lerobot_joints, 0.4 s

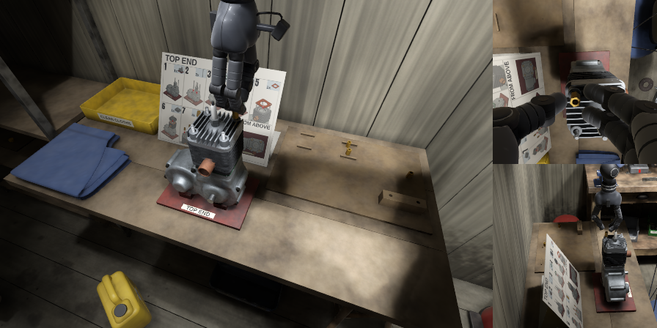R joints 139 10 -109 114 -59 39 31, 562 124 328, 0 1 -100, -97 23 1, 18, tips 0 -21 177, 15 20 178, -15 20 178. Torso joints 612. Base. Camera 133 14 607, 66 15 -74, 21 -98 0
{"j1.pos": 138.8, "j2.pos": 9.8, "j3.pos": -109.4, "j4.pos": 114.2, "j5.pos": -58.6, "j6.pos": 39.2, "j7.pos": 30.6, "grip.pos": 12, "thumb_x.pos": 0.0, "thumb_y.pos": -20.9, "thumb_z.pos": 176.7, "index_x.pos": 15.2, "index_y.pos": 19.6, "index_z.pos": 178.2, "middle_x.pos": -15.2, "middle_y.pos": 19.8, "middle_z.pos": 177.8, "t1.pos": 611.6, "forward.pos": 0.0, "left.pos": 0.0, "turn_left.pos": 0.0}

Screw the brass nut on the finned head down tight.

{"j1.pos": 138.4, "j2.pos": 9.8, "j3.pos": -109.5, "j4.pos": 114.4, "j5.pos": -58.5, "j6.pos": 38.7, "j7.pos": 30.7, "grip.pos": 12, "thumb_x.pos": 0.0, "thumb_y.pos": -20.9, "thumb_z.pos": 176.7, "index_x.pos": 15.2, "index_y.pos": 20.0, "index_z.pos": 178.1, "middle_x.pos": -15.2, "middle_y.pos": 19.9, "middle_z.pos": 177.7, "t1.pos": 611.5, "forward.pos": 0.0, "left.pos": 0.2, "turn_left.pos": 0.0}
